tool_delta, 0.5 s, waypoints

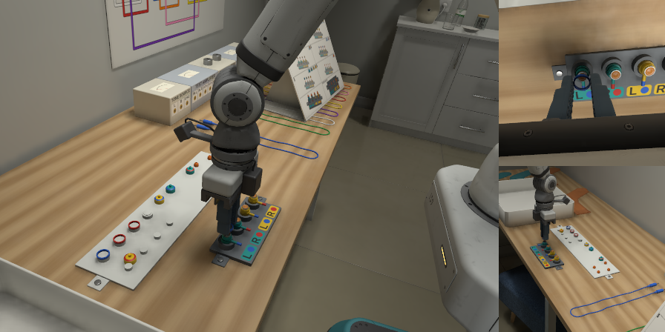R 2 405 474, 0 100 0, 37 0 93, 19. Base. Camera 464, 5 52 85, 100 -10 0

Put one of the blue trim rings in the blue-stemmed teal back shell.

R500500515500500500496 B500500500
